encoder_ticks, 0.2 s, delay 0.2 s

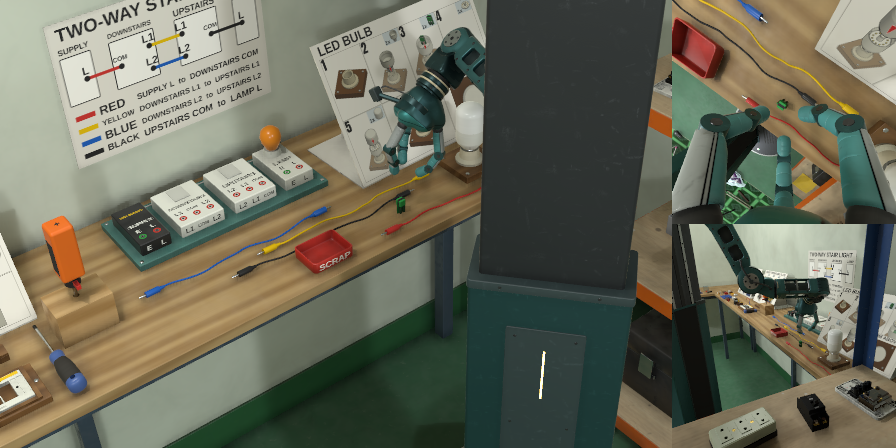R joints -33 17 71 54 -103 73, 315 306 101, -17 22 -96, 78 -56 -26, 39, tips 0 -28 153, 24 14 152, -24 14 152. Torso joints 829. Base. Camera -1312 -44 1240, 76 23 -61, 25 -97 -6
1669,2240,2860,2661,881,2882,39,0,-28,153,24,14,152,-24,14,152,829,0,0,2048

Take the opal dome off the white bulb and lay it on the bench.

1723,2193,3137,2578,798,2886,55,0,-38,153,34,19,152,-33,19,152,829,0,0,2048
